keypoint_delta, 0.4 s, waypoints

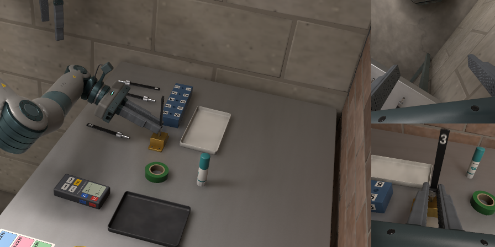R 1 859 1150, 91 34 -25, -26 -1 -97, 15. L -351 749 1481, 0 100 0, -50 0 87, 128. Camera 919, 6 59 81, 100 -9 0

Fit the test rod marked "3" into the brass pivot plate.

R500512501498501493501501507 L500500500499500500500500500
